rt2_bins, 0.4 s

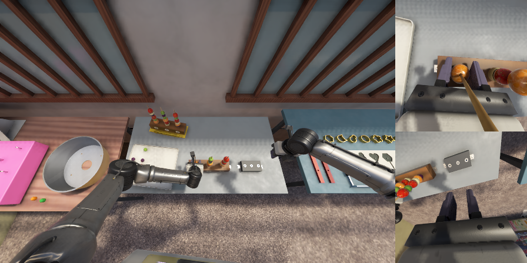R 436 -355 318, 0 0 -100, 0 -100 0, 24. L 406 35 90, 63 1 -78, 2 -100 0, 37. Base. Head 6 64. Camera 221 6 940, 43 4 -90, 10 -99 0

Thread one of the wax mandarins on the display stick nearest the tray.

0 128 128 128 128 128 128 189 128 128 124 129 128 128 169 128 128 128 128 128
